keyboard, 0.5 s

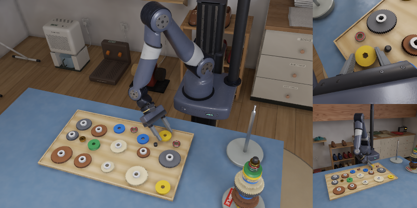R -23 989 869, 49 71 -51, -72 0 -69, 56. Base. Camera 1017, -4 68 73, 100 6 0

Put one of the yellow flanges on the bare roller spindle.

> d68 r103 s9 x10
